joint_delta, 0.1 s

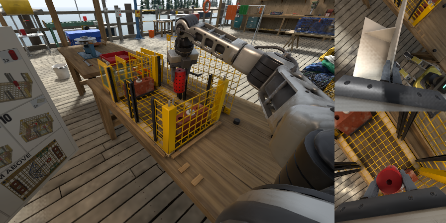R joints 88 62 -70 71 -108 93 28, 537 -487 981, 25 -15 -96, -38 -92 4, 53. L joints 117 43 -66 105 -62 104 18, 362 128 1178, 19 -28 -94, -83 -56 0, 3. Torso joints 346. Base. Head -40 36. Camera 108 -56 1235, 62 -52 -59, -64 -77 0

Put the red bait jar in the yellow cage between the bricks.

R483448496421494476542494 L502500501501500501501497 B500500500
